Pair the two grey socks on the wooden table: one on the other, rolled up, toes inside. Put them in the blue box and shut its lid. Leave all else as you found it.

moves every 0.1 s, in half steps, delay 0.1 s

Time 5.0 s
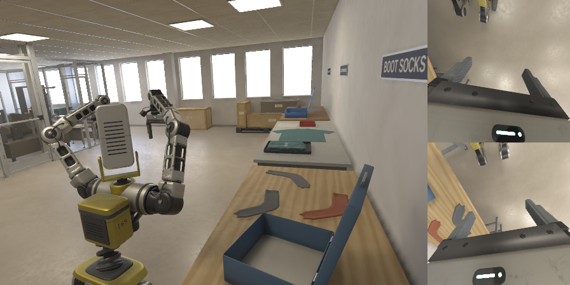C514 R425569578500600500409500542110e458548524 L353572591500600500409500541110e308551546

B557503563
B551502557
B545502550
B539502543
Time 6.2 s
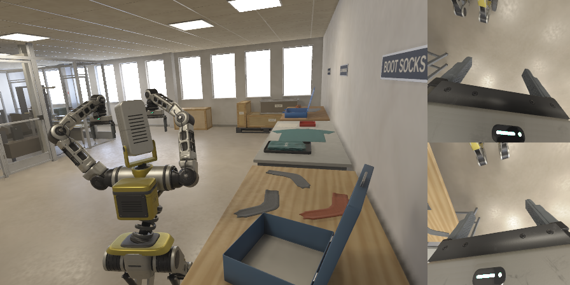C514 R410569625500600500401500512110e459548585 L337572615500600500401500512110e308551560

R503502506 L503500506 B541498455
L502500504 B549498446
B556497439
B561496433
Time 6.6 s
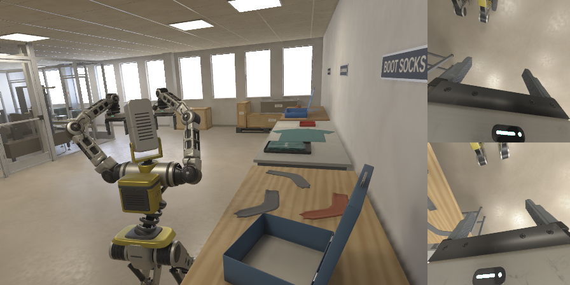C514 R425569641500600500403500525110e467548594 L351572641500600500403500525110e315551589

B564496428
R504500500 B565496426
B566495426
B565495428
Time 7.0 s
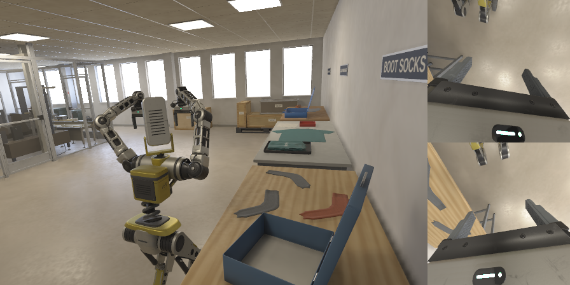C514 R452569662500600500411500545110e484548606 L380572678500600500411500545110e334551635

B562496431
B557497436
B551497443
B544498451
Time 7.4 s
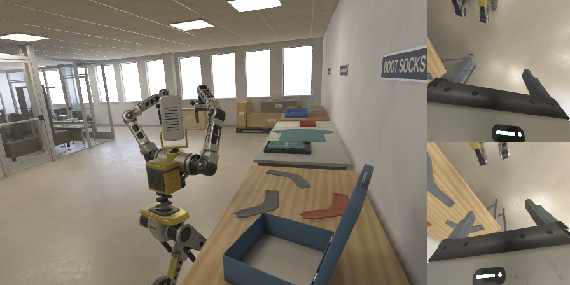C514 R484569676500600500422500563110e502548615 L416572707500600500422500563110e362551675

B535498460
R496500498 B525499471
B515500483
R496498498 L496500496 B506500493
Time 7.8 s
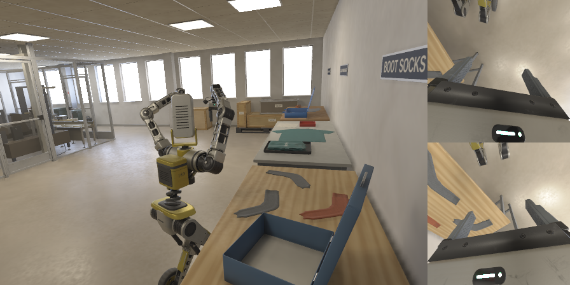C514 R503569681500600500431500572110e514548618 L441572720500600500431500572110e382551695

L496500498
hold
hold
hold
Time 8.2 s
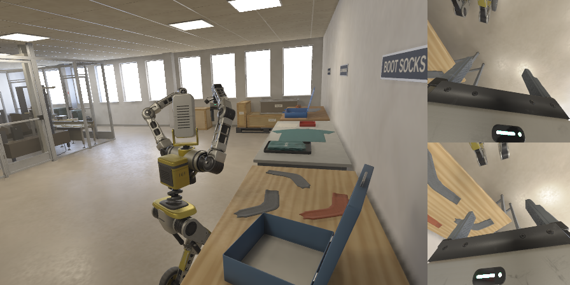C514 R504569681500600500432500573110e515548618 L442572720500600500432500573110e384551697

B501500498
B508500489
B521499473
B534499456
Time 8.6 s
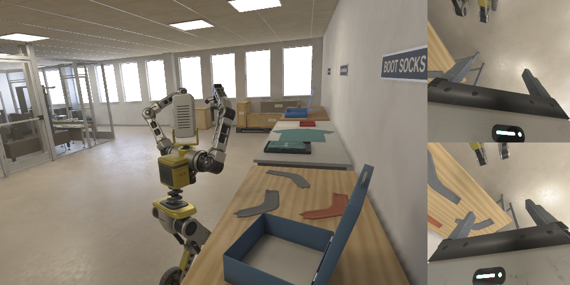C514 R506568680500600500433500574110e516548618 L444572721500600500433500574110e385551698

L508502503 B543498444
R504500500 B547498438
B547497438
B542497444
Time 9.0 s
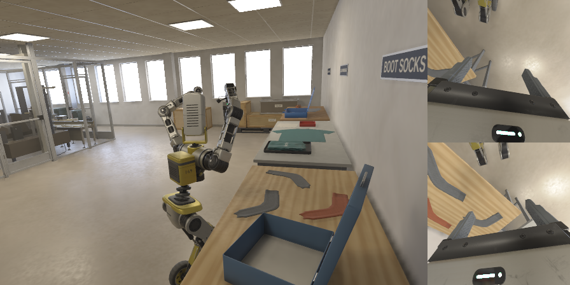C514 R529569681500600500445500584110e528548618 L474572731500600500445500584110e412551717

B533498455
B521499470
B509500488
R494498501
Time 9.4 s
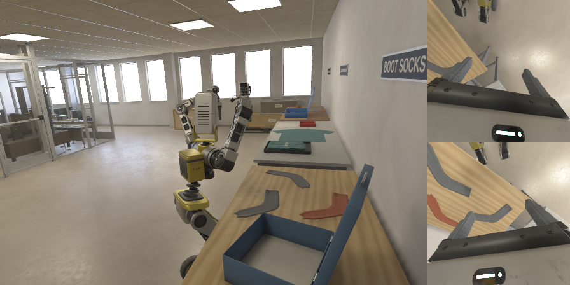C514 R549569678500600500458500591110e539548615 L502572735500600500457500591110e439551730

L494500501
L498500500
R502502500
hold
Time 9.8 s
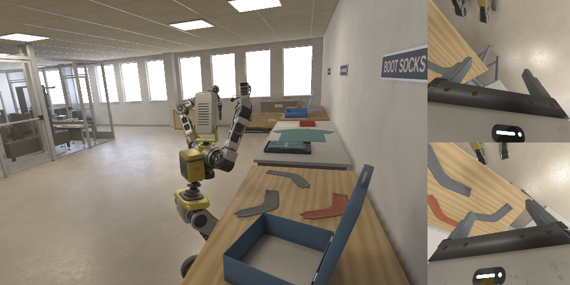C514 R548569678500600500458500591110e539548616 L501572735500600500458500591110e438551731

hold
hold
R510510497500502500494 L506510501493494491460e490518521
R521520492500502500489 L512522503482488480460e479540545
R536536484500504500500 L525536503464482464460
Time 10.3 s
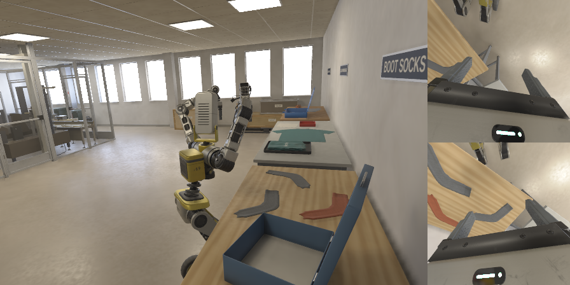C514 R549570678500600500458500591104e540548615 L502573735503600498456503590108e438553732

R548550479500506500494 L538544498450478451463
R558558476500508500500 L553548486436482449500
R564562475500510500494e538514460 L566546475428490448500
R566564475500510500500e534516462 L577546465424500448500
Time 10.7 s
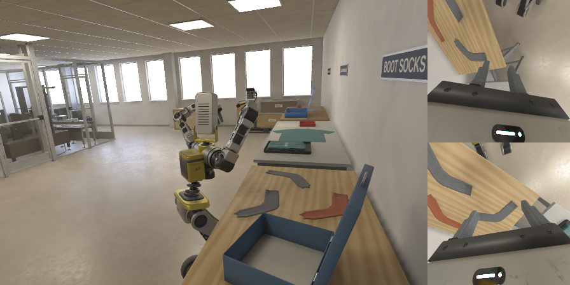C514 R559580674500600500462500593093e547551607 L510582734536587466453549574040e429572748

R563562473500508500495e534520466 L582544457422508450500
R563562473500508500500e535522470 L586548460424510452500
R561560473500508500494e531522472 L587550466427508456500
R558556476500508500500 L584552477432500469500e543630511
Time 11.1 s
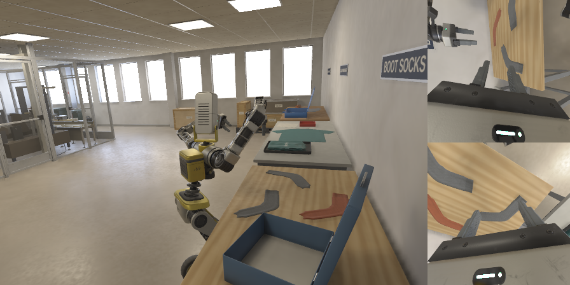C514 R574594668500600500469500595082e555555600 L528592726558536427482593531040e433607763

R554554476500508500500 L585554485438492483500
R556556476500508500495 L591556482443492496500
R559560473500508500500 L598560477447494516500
R563562473500508500494 L605562470459500533500
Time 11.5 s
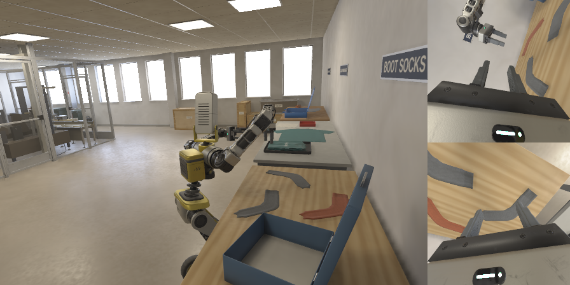C514 R586606662500600500475500597071e562561595 L547603721562489423496598483040e445635763

R565562473500508498500e523526487 L608566462475508543500
R565564473500510498494e521526492 L606568460494514551500e614500497
R563562473500510500500 L602572461516520555500e628476496
R563564473500510500495 L595578467539524558500e636446491
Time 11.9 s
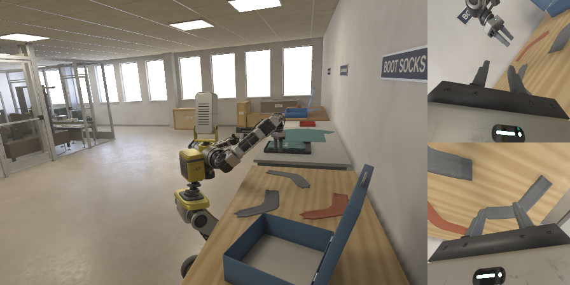C514 R600620656500600500481500598059e567567592 L570617712561492421466587464040e468642762

R563564473500508500500e527542493 L584586479557522560500
R563562473500508498494e531552493 L569590490571516559500
R563562473500508498500e530556495 L556592500578512554500
R563564473500510500494e525550503 L543590505584510547500
